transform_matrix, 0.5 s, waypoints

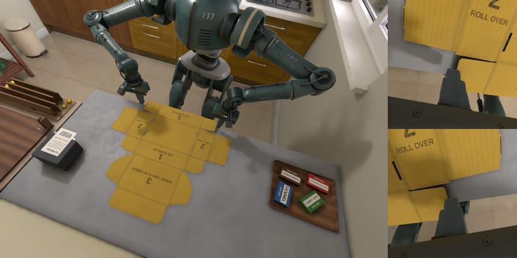R 370 -129 43, -3 11 -99, 23 -97 -11, 0. L 274 271 42, 3 -11 -99, 23 -97 12, 0. Base. Camera 804 386 762, -51 -24 -83, -52 85 8
right matrix: 0.972 0.232 -0.034 0.370 0.235 -0.966 0.109 -0.129 -0.008 -0.114 -0.993 0.043; gripper: 0.000
left matrix: 0.972 0.233 0.035 0.274 0.235 -0.965 -0.114 0.271 0.007 0.119 -0.993 0.042; gripper: 0.000
base: 0.000 0.000 0.000

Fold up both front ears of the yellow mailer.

right matrix: 0.973 0.220 -0.075 0.369 0.232 -0.922 0.310 -0.127 -0.001 -0.319 -0.948 0.020
left matrix: 0.972 0.221 0.083 0.274 0.236 -0.919 -0.317 0.267 0.006 0.327 -0.945 0.021
